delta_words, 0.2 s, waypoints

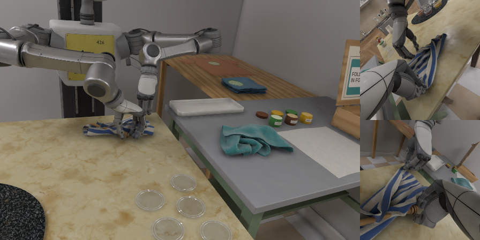R -120 465 807, 0 100 0, 78 0 62, 21, tips 15 31 134, 25 67 136, 6 69 136, -11 69 131. L -95 456 975, 0 99 14, -7 -14 99, 0, tips 18 -47 134, 25 -55 136, 6 -51 134, -11 -51 131. Base. Camera 1245, 6 44 90, 99 -13 0

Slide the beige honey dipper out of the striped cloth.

R right 0 tipaway 0 close 9t501504500i500493499m500494499r500495500 L right 0t502482493i497514494m500504498r500499500 B500500500
